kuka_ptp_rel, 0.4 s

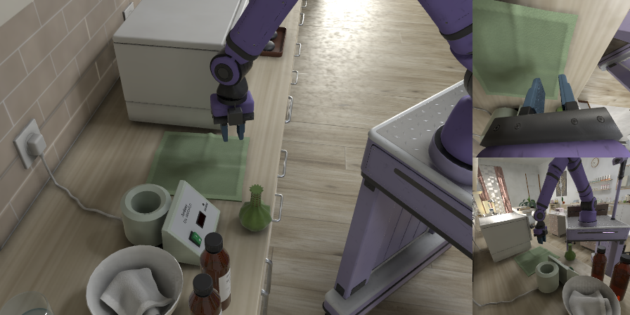R joints 35 39 -13 113 17 30 54, 626 -466 96, 0 0 -100, -91 42 0, 27. Camera 1108 229 772, -43 -61 -67, -81 58 0

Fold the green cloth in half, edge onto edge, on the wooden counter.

PTP_REL {A1 -2.64, A2 -1.00, A3 -3.12, A4 4.32, A5 5.43, A6 -2.27, A7 9.89}
